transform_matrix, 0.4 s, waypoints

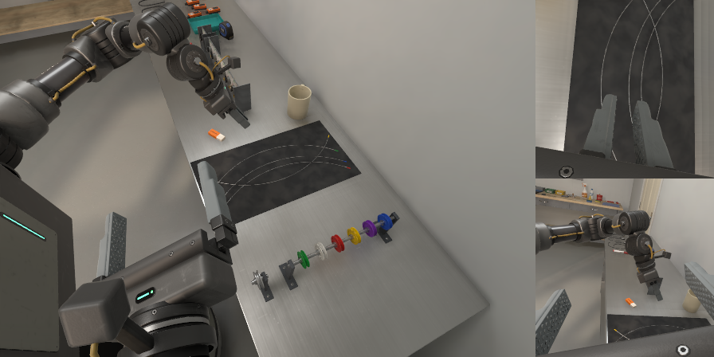R 372 -72 430, 13 99 -10, 92 -8 39, 110. L 592 283 155, 51 -25 -82, -15 -97 20, 18. Base. Camera 414 -252 686, 24 51 -82, 91 -42 1
right matrix: -0.374 0.918 0.131 0.372 0.139 -0.084 0.987 -0.072 0.917 0.387 -0.096 0.430; gripper: 0.110
left matrix: 0.847 -0.148 0.510 0.592 -0.021 -0.969 -0.246 0.283 0.531 0.198 -0.824 0.155; gripper: 0.018
base: 0.000 0.000 0.000

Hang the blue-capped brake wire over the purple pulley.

right matrix: -0.374 0.918 0.130 0.372 0.138 -0.084 0.987 -0.073 0.917 0.387 -0.095 0.430
left matrix: 0.940 0.023 0.340 0.627 0.023 -1.000 0.007 0.229 0.340 0.002 -0.940 0.065
